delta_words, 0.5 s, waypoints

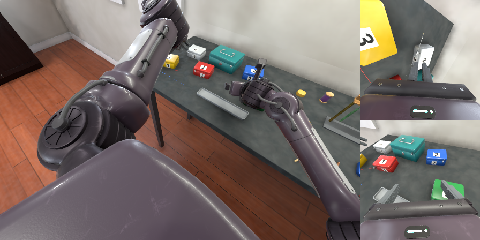R 250 422 480, 15 57 81, 98 0 -19, 110. L 36 417 795, 50 73 46, 34 -66 67, 10. Camera 1363, 0 80 59, 100 0 0

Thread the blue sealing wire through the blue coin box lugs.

R up 119 L up 119 away 1 tipaway 0
